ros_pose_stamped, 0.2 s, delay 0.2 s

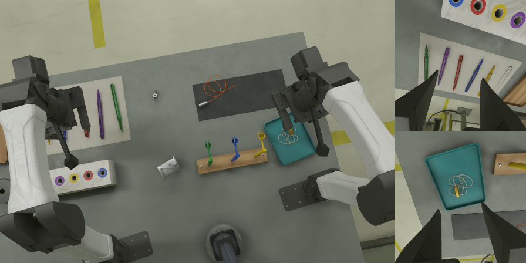R 250 -290 946, 2 5 -100, -5 100 5, 72. L 395 295 992, 8 1 -100, 3 100 1, 75. Camera 155 27 1802, 18 -5 -98, -29 -96 0
right_pose: {position: {x: 0.2498, y: -0.2897, z: 0.9464}, orientation: {x: -0.026, y: 0.999, z: 0.023, w: 0.009}}
right_gripper: {position: 0.0715}
left_pose: {position: {x: 0.3953, y: 0.2949, z: 0.9918}, orientation: {x: 0.016, y: 0.999, z: 0.007, w: 0.039}}
left_gripper: {position: 0.0750}

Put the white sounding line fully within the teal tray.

right_pose: {position: {x: 0.2324, y: -0.2906, z: 0.9808}, orientation: {x: -0.029, y: 0.996, z: 0.022, w: 0.079}}
right_gripper: {position: 0.0745}
left_pose: {position: {x: 0.3953, y: 0.2948, z: 0.9918}, orientation: {x: 0.016, y: 0.999, z: 0.007, w: 0.039}}
